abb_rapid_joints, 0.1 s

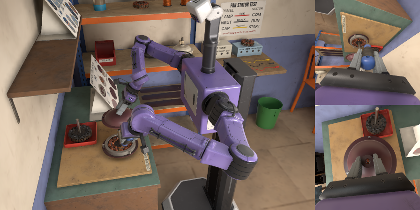R joints 110 41 77 127 39 96 61, 476 -88 210, 55 -1 -83, -2 -100 0, 35. L joints 110 81 87 119 92 84 108, 465 238 287, 25 -53 -81, 97 14 21, 33. Torso joints 736. Base. Camera 510 1072 988, -17 -82 -55, -98 21 -1
T_ROB_R: MoveAbsJ [109.9,40.6,77.4,127.1,39.2,96.4,61.4], vmax, fine, tool0;
T_ROB_R: g_MoveTo 35.2;
T_ROB_L: MoveAbsJ [110.4,80.9,86.5,118.5,92.3,84.0,108.4], vmax, fine, tool0;
T_ROB_L: g_MoveTo 33.4;
Set_torso [736.1];
Set_base [0.0,0.0,0.0];

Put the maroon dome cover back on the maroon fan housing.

T_ROB_R: MoveAbsJ [107.4,34.0,79.0,122.1,40.1,91.5,58.7], vmax, fine, tool0;
T_ROB_R: g_MoveTo 0.2;
T_ROB_L: MoveAbsJ [110.5,81.0,86.6,118.7,92.4,83.9,108.4], vmax, fine, tool0;
T_ROB_L: g_MoveTo 0.0;
